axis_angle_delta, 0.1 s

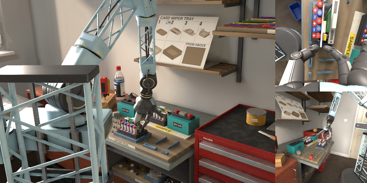R 558 -172 966, 24 17 -96, 84 -53 11, 11, tips 0 -18 176, 30 125 156, 0 16 178, -30 125 157. Base. Camera -934 -416 1633, 94 16 -31, 16 -99 -4

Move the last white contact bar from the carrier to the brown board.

position: 0.0 0.0 -0.2; rotation: 0.81 -0.59 0.01 5.1; gripper: 1.1; thumb: 0.0 0.0 0.0; index: 0.0 0.0 0.0; middle: 0.0 0.0 0.0; ring: 0.0 0.0 0.0
base: 0.0 0.0 0.0
